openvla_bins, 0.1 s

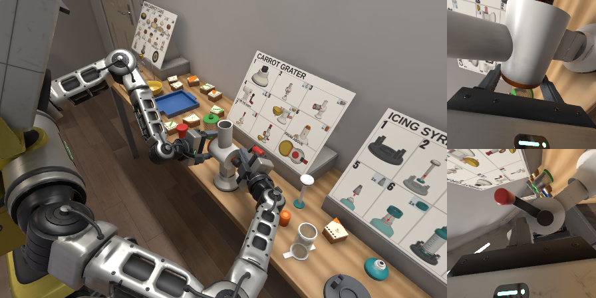R 61 10 788, -27 -62 74, -46 76 46, 0. L -26 -16 878, 74 -13 66, -28 84 47, 75. Base. Camera 1558, 0 -74 -67

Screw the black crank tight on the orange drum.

132 130 134 122 133 130 1 128 128 128 128 128 128 152 128 128 128
